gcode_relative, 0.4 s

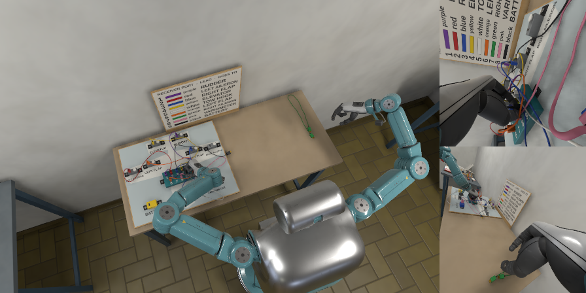R 473 -389 242, -4 31 -95, 75 64 18, 15, tips 15 26 124, 15 68 126, 7 44 74. L 530 343 59, 6 58 -81, -99 -6 -12, 0, tips 11 -39 123, 17 -62 126, 7 -45 63. Base. Camera 23 322 1356, 41 -12 -90, -33 -95 -2

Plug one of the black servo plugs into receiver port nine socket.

T1 G91 G1 X0.0 Y0.0 Z0.0 A0.0 B0.0 C0.0 S15.0
T2 G91 G1 X0.7 Y-0.4 Z-0.1 A0.1 B-3.1 C4.5 S0.0
